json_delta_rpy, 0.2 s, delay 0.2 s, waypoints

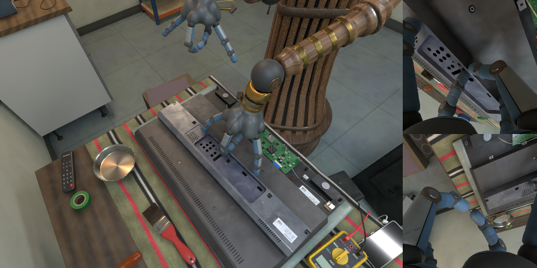R 399 -491 238, 19 -13 -97, 91 -35 22, 8, tips 0 -14 163, 146 0 157, 0 14 163, -146 0 157. L 716 -341 94, 26 -29 -92, -76 53 -38, 5, tips 0 10 177, 116 0 177, 0 -14 180, -115 0 177. Camera 1117 -329 775, -55 -14 -83, -16 99 -6

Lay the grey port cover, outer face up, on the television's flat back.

{"right": {"position": {"x": 0.2, "y": -0.1, "z": 0.0}, "rotation": {"roll": -0.1, "pitch": 0.0, "yaw": -0.1}, "thumb": {"thumb_x": 0.0, "thumb_y": -0.2, "thumb_z": 0.2}, "index": {"index_x": 0.7, "index_y": 0.0, "index_z": -0.1}, "middle": {"middle_x": 0.0, "middle_y": 0.5, "middle_z": 0.2}, "ring": {"ring_x": -0.7, "ring_y": 0.0, "ring_z": -0.1}}, "left": {"position": {"x": 0.2, "y": 0.1, "z": -0.4}, "rotation": {"roll": 0.0, "pitch": -0.7, "yaw": -0.1}, "grip": 0.13, "thumb": {"thumb_x": 0.0, "thumb_y": 11.8, "thumb_z": 0.9}, "index": {"index_x": 25.5, "index_y": 0.0, "index_z": -15.4}, "middle": {"middle_x": 0.0, "middle_y": -9.6, "middle_z": -1.4}, "ring": {"ring_x": -20.3, "ring_y": 0.0, "ring_z": -11.2}}}
